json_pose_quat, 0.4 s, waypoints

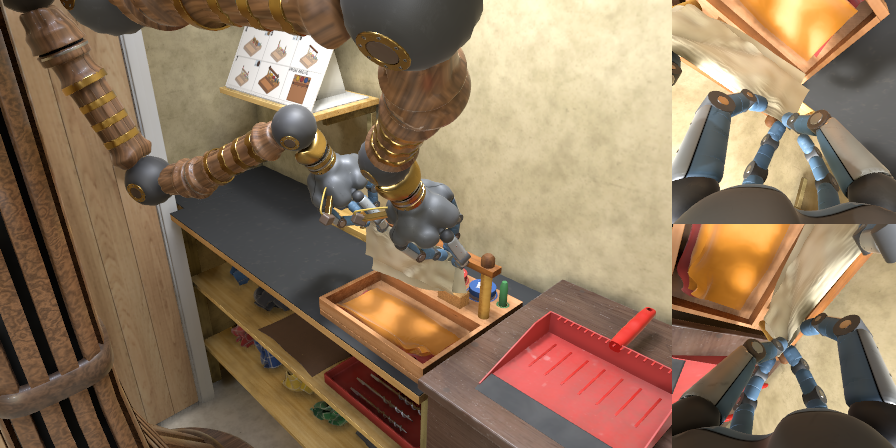R 532 -419 1004, 58 6 -82, 81 -17 56, 0, tips 0 -6 179, 45 0 179, 1 11 178, -32 0 179. L 525 -213 1004, 57 -3 -82, -81 13 -57, 0, tips 0 9 178, 45 0 179, 0 -10 180, -45 0 179. Base. Camera -172 -1010 1531, 54 71 -46, 78 -63 -5
{"right": {"position": [0.532, -0.419, 1.004], "rotation": [0.174, 0.722, 0.622, 0.249], "gripper": 0.000, "thumb": [0.000, -0.006, 0.179], "index": [0.045, 0.000, 0.179], "middle": [0.001, 0.011, 0.178], "ring": [-0.032, 0.000, 0.179]}, "left": {"position": [0.525, -0.213, 1.004], "rotation": [0.216, -0.628, 0.719, -0.206], "gripper": 0.000, "thumb": [0.000, 0.009, 0.178], "index": [0.045, 0.000, 0.179], "middle": [0.000, -0.010, 0.180], "ring": [-0.045, 0.000, 0.179]}, "base": [0.000, 0.000, 0.000]}

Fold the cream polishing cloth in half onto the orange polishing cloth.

{"right": {"position": [0.533, -0.440, 1.003], "rotation": [0.175, 0.722, 0.621, 0.248], "thumb": [0.000, 0.010, 0.169], "middle": [0.000, -0.008, 0.165]}, "left": {"position": [0.526, -0.235, 1.004], "rotation": [0.214, -0.627, 0.720, -0.208], "gripper": 0.001, "thumb": [0.000, -0.004, 0.170], "middle": [0.000, 0.013, 0.164]}}
